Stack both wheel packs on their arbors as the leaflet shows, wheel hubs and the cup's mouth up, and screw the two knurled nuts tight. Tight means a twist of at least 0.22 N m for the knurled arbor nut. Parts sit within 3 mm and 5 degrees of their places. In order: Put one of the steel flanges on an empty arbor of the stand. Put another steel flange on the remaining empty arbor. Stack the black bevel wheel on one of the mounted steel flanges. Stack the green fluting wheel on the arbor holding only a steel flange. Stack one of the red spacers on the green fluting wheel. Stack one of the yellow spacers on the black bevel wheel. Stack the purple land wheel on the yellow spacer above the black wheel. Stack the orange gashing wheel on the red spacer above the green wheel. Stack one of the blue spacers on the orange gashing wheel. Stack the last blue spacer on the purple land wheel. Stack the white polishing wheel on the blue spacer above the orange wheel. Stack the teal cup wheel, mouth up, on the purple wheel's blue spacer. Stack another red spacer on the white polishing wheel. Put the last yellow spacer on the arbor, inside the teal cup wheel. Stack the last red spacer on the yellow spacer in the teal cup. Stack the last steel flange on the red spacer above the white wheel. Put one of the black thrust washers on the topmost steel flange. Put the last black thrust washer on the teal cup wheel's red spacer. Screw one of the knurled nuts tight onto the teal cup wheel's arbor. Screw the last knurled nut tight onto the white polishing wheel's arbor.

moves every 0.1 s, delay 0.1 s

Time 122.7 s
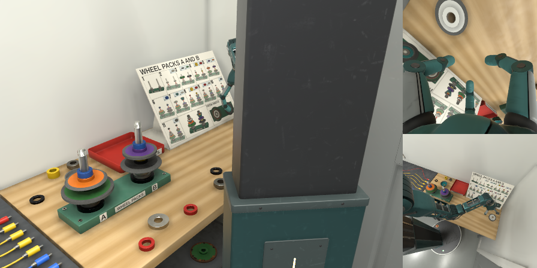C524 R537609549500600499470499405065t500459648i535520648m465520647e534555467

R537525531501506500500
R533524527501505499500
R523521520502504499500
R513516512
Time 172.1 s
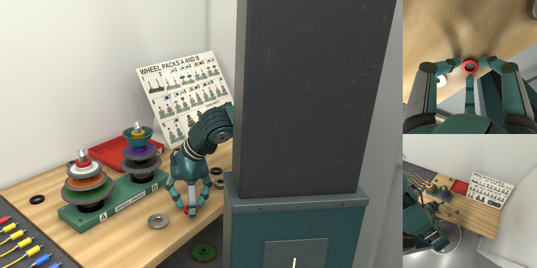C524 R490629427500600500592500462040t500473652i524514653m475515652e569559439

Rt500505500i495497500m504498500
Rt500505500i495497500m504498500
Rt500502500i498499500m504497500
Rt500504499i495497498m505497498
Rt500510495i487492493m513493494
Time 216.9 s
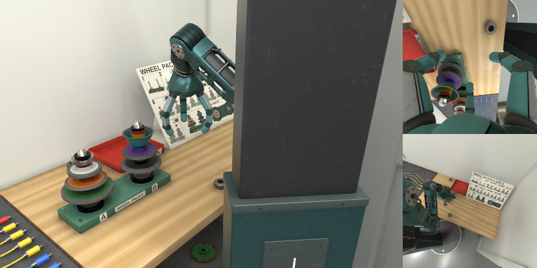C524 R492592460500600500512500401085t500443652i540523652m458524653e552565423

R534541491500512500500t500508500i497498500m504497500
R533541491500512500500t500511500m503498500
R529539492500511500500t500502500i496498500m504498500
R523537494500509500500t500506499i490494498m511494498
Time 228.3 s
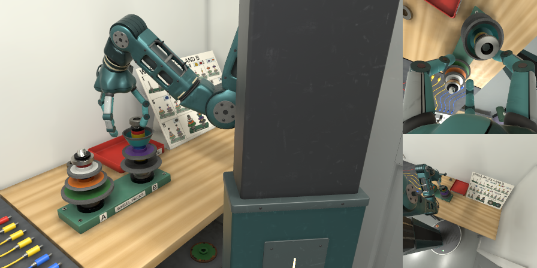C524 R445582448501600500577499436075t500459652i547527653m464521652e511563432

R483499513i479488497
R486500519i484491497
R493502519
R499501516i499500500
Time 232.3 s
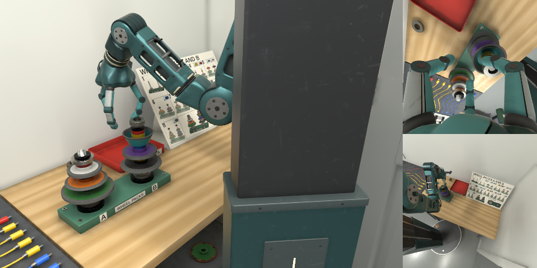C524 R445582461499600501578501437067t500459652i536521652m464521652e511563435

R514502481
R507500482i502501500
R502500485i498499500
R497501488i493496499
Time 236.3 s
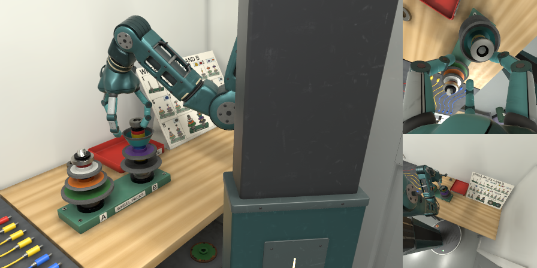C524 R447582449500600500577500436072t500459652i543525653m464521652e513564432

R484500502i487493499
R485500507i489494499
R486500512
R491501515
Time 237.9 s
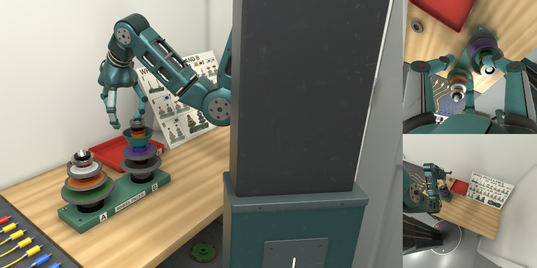C524 R448582459500600500578500438073t500459652i544526653m464521652e514564434

R506501481
R498500487i493496500
R494501491i487492500
R492501492i487492499
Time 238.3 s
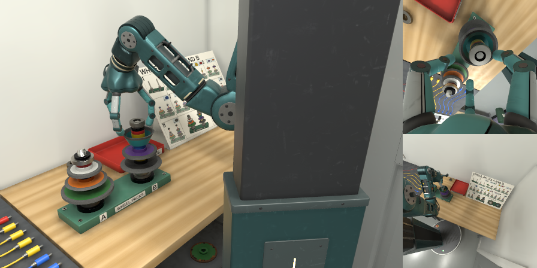C524 R449583451500600500577500437074t500459652i546527653m464521652e515564432

R491500492i488493499
R487499491i486492499
R483500492i484491498
R480500496i484491498
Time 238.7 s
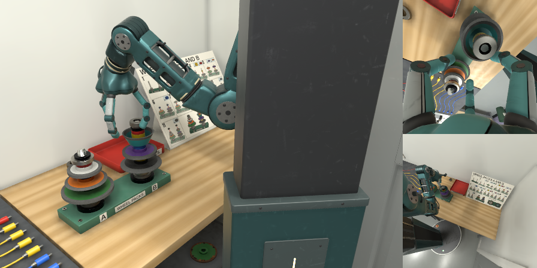C524 R445582448500600500577500436068t500459652i538522653m464521652e512563431

R482501501i491495499
R490500507i501501500
R498499512i505503501
R502499516
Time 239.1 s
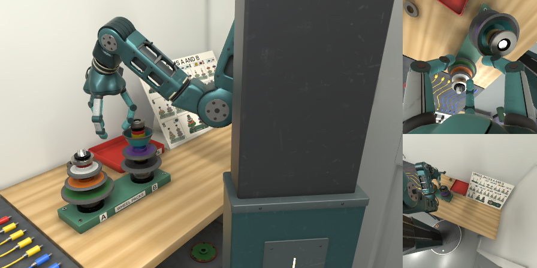C524 R440583450500600500577500436063t500459652i531518651m464521652e508562432

R501500517i505503501
R503502519i508504502
R506503520i510506502
R511503519i512507502
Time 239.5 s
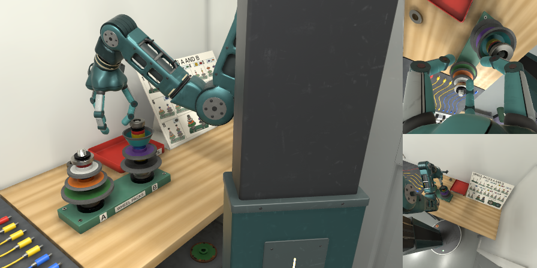C524 R440582456500600500577500436059t500459652i527516650m464521652e507562434

R516503514i515508503
R520503509i517510503
R522504506i519511503
R523504502i522513504
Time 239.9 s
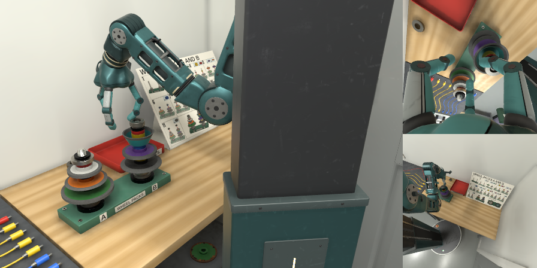C524 R444582461499600500578501437058t500459652i525514650m464521652e511563435

R525504499i525514504
R525500493i516509501
R523499489i496498499
R514500491i489494499
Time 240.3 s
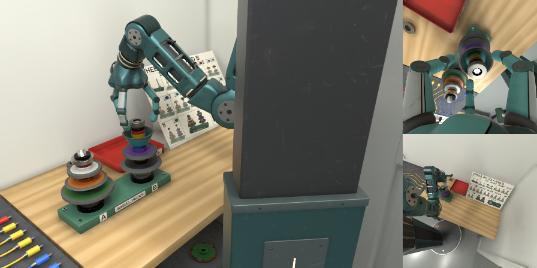C524 R454582459499600500577501437076t500459652i548528654m464521652e518565434

Ri488493499
R500501500
hold
R499500499
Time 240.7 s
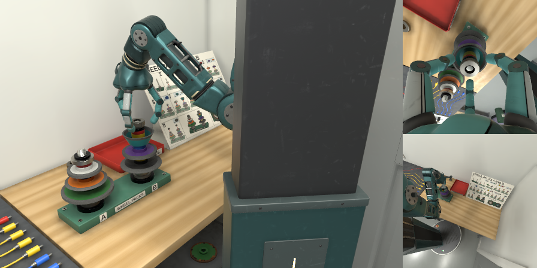C524 R455583458500600500577500437067t500459652i537521653m464521652e520565433

R489499492
R479499484
R480500482
R487500485i498499500
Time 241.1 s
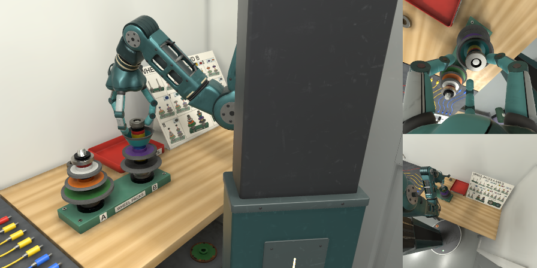C524 R450583453500600500577500436071t500459652i543525653m464521652e515564432

R490500487i492495499
R488500489i489493498
R486500492i487492498
R484500495i486492498
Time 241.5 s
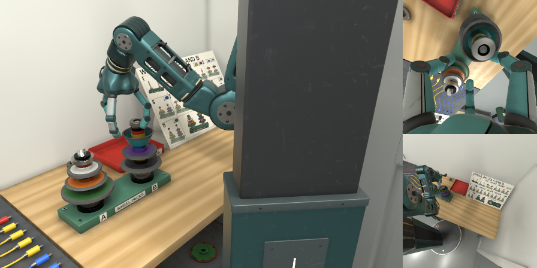C524 R447583448500600500577500436070t500459652i541524653m464521652e513564431

R482500498i487493498
R484500500i495497499
R491500506i503502501
R497499512i505503501
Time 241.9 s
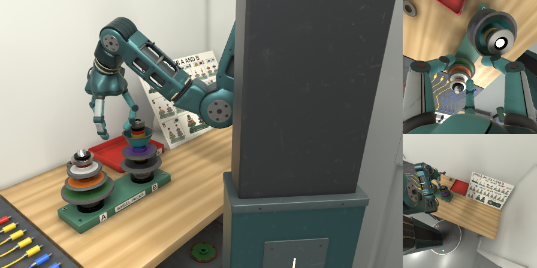C524 R440583448500600500577500437062t500459652i530518651m464521652e508562432

R500500516i505503501
R501500518i505503501
R504502520i507504502
R507503520i510506502
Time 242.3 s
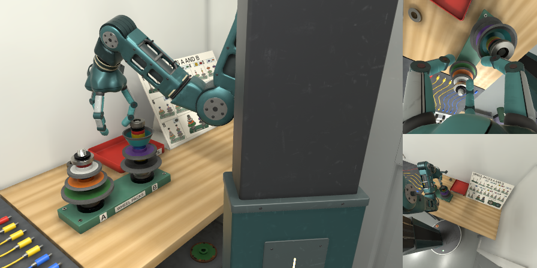C524 R440582454500600500577500436060t500459652i528516650m464521652e507562434

R512503517i512507503
R516503513i515509503
R520503509i517510503
R522503506i520512503
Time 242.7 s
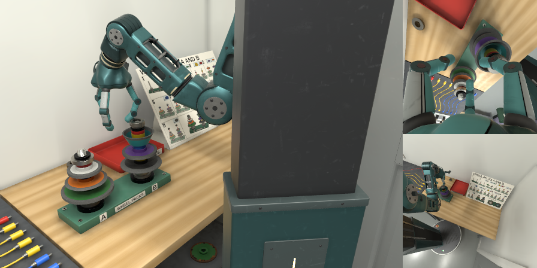C524 R443582460499600501577501437058t500459652i526515650m464521652e510562435

R523504502i522513503
R526504499i525515504
R527502492i521512502
R524499488i499499500
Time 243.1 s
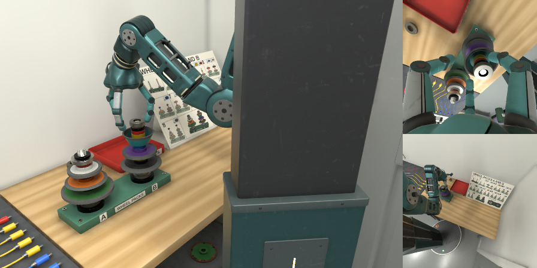C524 R452583460500600500577500437075t500459652i548528654m464521652e516564434

R515500491i489494499
Ri488493499
Ri492495499
hold
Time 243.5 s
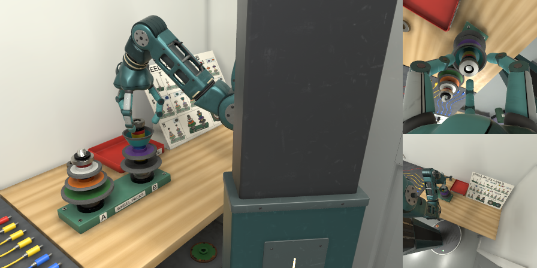C524 R455583458500600500577500437067t500459652i538522653m464521652e520565433

hold
hold
Rt500505500i496497500m504498500
hold
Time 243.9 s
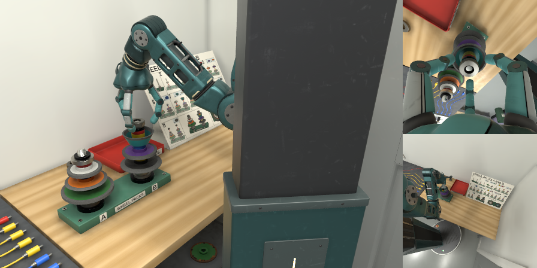C524 R456583458500600500577500437065t500460652i535520652m465520652e520565433

Rt500505500i496497500
Rt500505500i496497500m504498500
Rt500505500i496498500m504498500
Rt500505500i496498500m504498500
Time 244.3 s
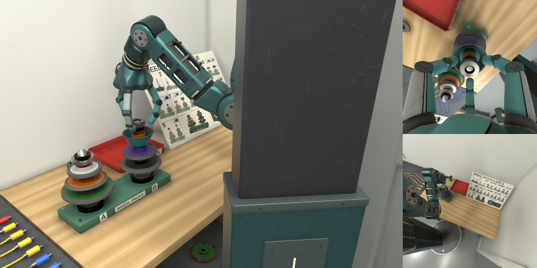C524 R455583458500600500577500437052t500467652i530517652m470518652e520565433

Rt500505500i496498500m504498500
Rt500505500i496498500m504498500
Rt500505500i496498500m504498500
Rt500500501i496498500m504498500
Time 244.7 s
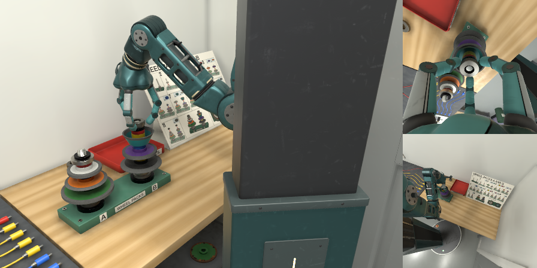C524 R455583458500600500577500437042t500472653i526515652m474515652e520565433

Rt500499500i496498500m504498500
Ri496498500m504498500
Ri498499500m504498500
Rt500501499m499500500
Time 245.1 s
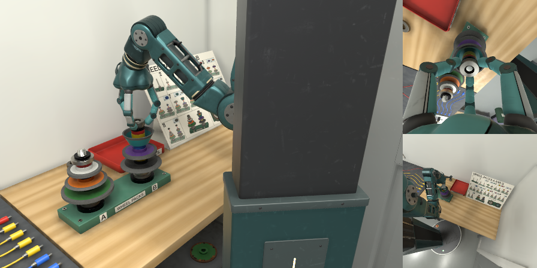C524 R455583458500600500577500437038t500471653i523513653m478513652e520565433

Rt500511496i488493494m511494495
Rt500521492i476486487m523487488
Rt500520492i475486486m524486487
Rt500518493i478487488m521488489
R500499500500505500500
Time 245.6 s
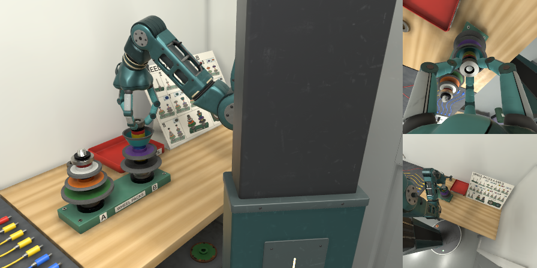C524 R455583458500600500577500437034t500474652i521512652m479512652e520565433

R500500500500514500500t500518492i477487487m521488488
R500500500500522500500t500520491i476486486m523487487
R500499500500525500500t500522490i473485484m526485485
R500499500500525500500t500524488i470483481m529484482
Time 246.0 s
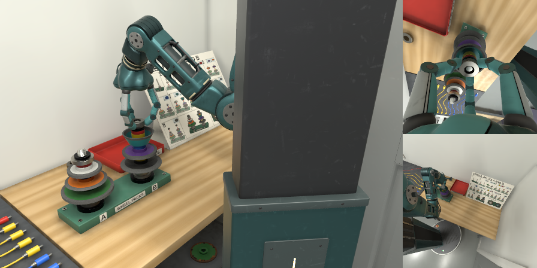C524 R455583458500600500559500419033t500474652i521512652m479512652e518565433

R500499500500525500500t500525488m529483481
R500499500500520500500
R499499500500512500500
hold
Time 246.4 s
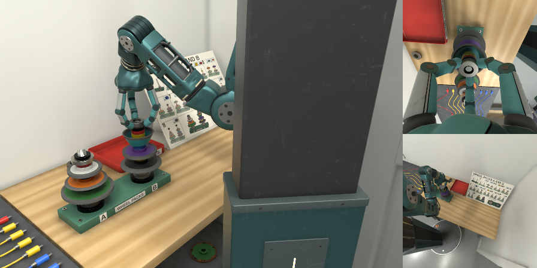C524 R455583458499600500538500407033t500473652i520512652m479512651e515564432

hold
hold
Rt500513495i484491492m516491492
R500497501t500499500i499500500m501500500
R498491501i501500500m499500500
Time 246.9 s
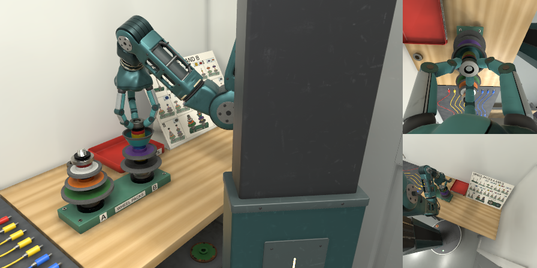C524 R455583458500600500537500407034t500473652i522512652m479512652e514564433

R493484503500501500500t500498500m499501500
R482477506500498500500t500498500i500500499m499501499
R471475510500496500500t500497500i500500499m498501500
R462481513500495499500t500492500i508505500m492505500
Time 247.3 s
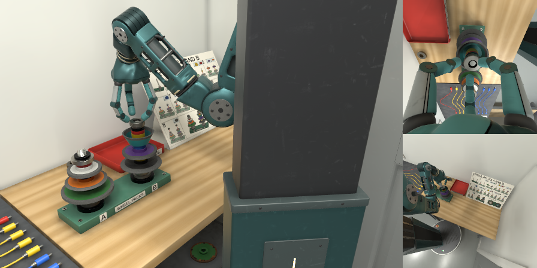C524 R451576460499600500538500408038t500471652i523513652m477513651e504561435

R456490514500494499500t500486500i513508500m487508501
R453502515500492500500t500483500i517510500m483510500
R452512516500492501500t500482500i517510500m483510500
R453522516500492501500t500483500i516509500m484509500
